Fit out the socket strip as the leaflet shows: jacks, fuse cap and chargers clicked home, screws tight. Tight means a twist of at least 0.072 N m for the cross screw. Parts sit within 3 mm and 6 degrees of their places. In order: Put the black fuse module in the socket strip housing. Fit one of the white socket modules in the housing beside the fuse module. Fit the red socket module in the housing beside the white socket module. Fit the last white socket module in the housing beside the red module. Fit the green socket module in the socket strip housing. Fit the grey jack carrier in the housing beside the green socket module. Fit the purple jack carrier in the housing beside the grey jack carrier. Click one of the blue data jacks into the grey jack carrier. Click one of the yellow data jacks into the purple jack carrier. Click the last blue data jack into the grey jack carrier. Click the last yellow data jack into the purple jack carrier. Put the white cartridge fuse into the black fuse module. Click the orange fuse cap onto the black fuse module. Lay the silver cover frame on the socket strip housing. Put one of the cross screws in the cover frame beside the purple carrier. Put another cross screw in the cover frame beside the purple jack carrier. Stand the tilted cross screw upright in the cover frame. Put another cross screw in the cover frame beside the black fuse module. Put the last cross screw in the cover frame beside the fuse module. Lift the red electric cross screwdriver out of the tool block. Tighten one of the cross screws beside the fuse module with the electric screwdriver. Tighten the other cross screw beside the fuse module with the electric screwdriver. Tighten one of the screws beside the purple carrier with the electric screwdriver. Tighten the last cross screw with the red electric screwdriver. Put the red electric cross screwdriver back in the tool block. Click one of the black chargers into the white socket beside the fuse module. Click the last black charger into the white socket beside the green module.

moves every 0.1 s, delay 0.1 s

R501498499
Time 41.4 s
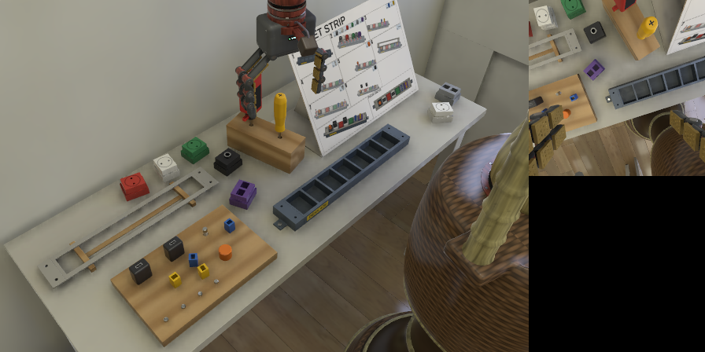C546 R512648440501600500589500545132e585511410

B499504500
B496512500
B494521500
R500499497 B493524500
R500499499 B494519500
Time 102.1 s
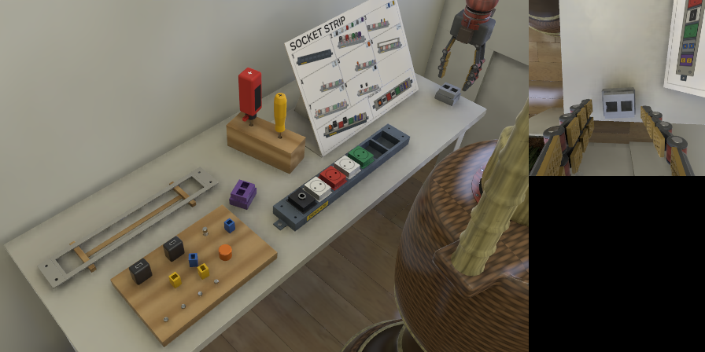C546 R635701538500600500425500566066e625550472

R499498498
hold
hold
R499507500500499500500
R498516500
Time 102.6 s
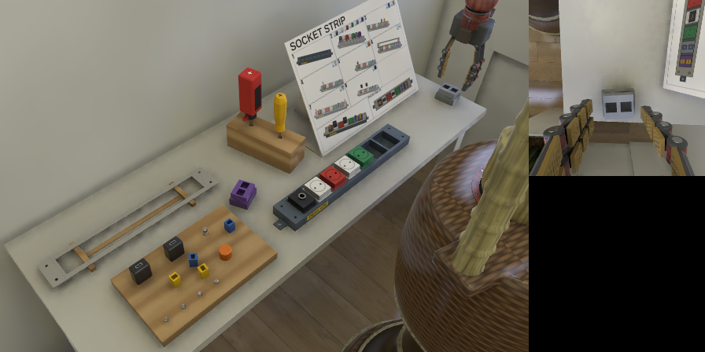C546 R634701538500600500425500566066e625550472

R498520499
R499516499
R500508499
R500502498
hold
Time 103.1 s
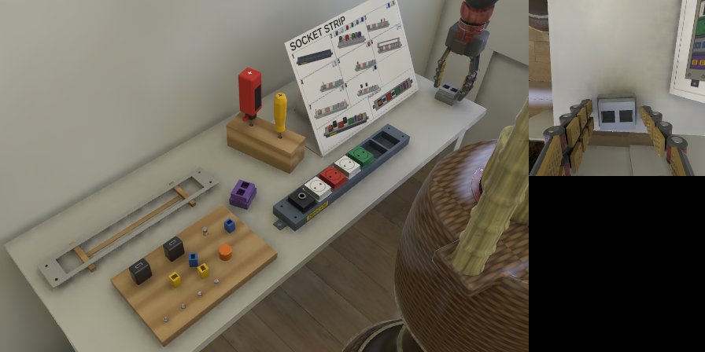C546 R634709538500600500425500566066e625556476

hold
R500498499500500500472
hold
hold
hold
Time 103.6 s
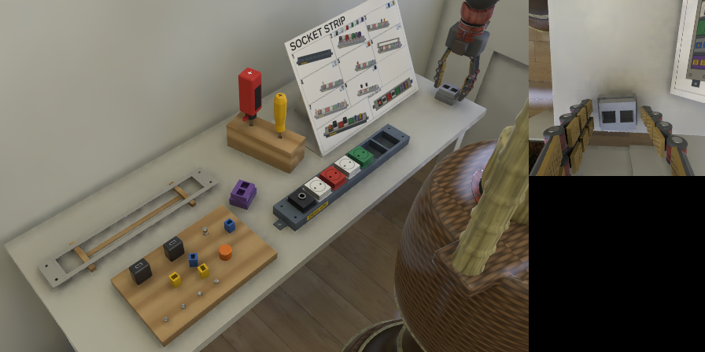C546 R634709538500600500425500566066e625556476

hold
hold
hold
hold
hold
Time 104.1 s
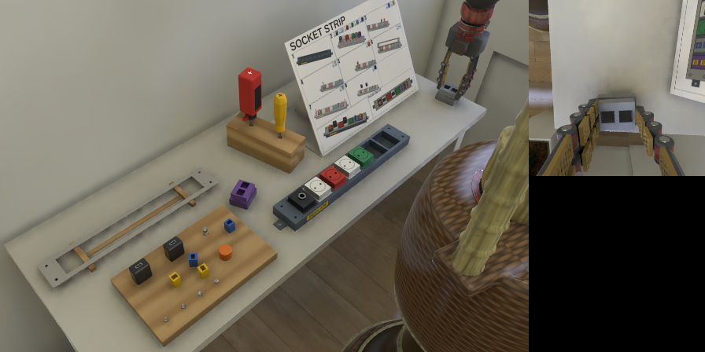C546 R634709538500600500425500566047e625556476

hold
R499496499
R497487497
R492477492
R481473481500501500500
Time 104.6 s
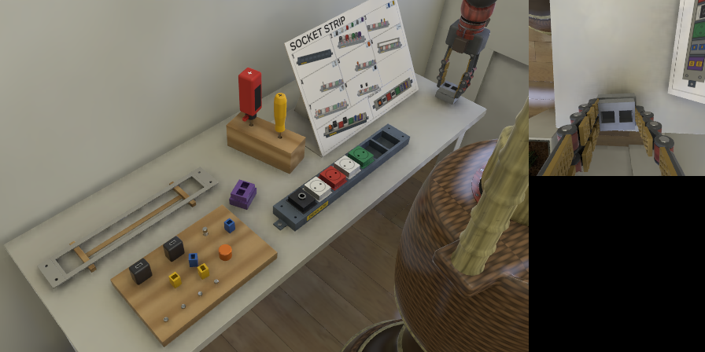C546 R633705537500600500425500566047e624552474

R470475471
R464481465500501500500
R461487463499502500500
R460494461
R460496462499501500500
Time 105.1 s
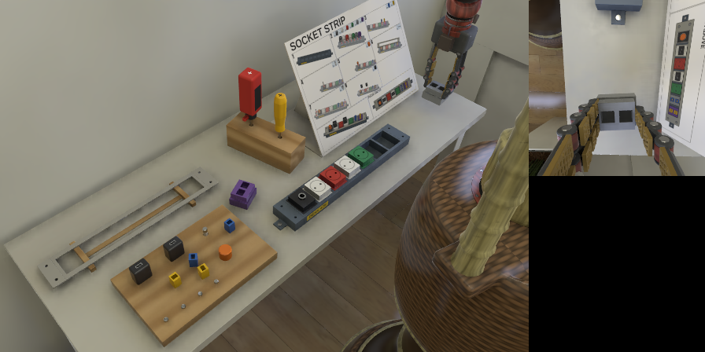C546 R616697521501600500427500568047e616541464

R460498461500502501500
R459498461500502501500
R459498461499502501500
R459498462
R460500461499501501500
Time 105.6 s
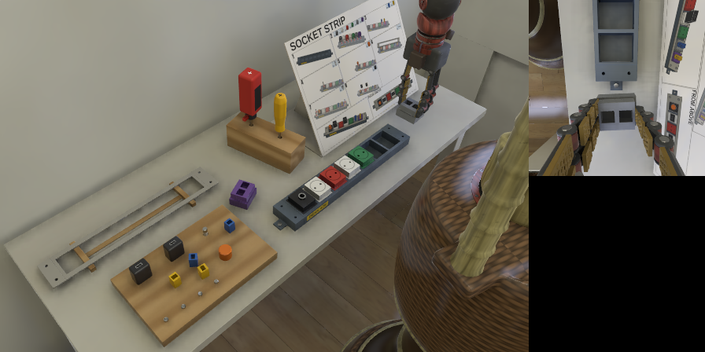C546 R593696499501600500429501570047e601534452

R460501461500502501500
R461501462
R464503465499501501500
R472506473499501501500
R482507482
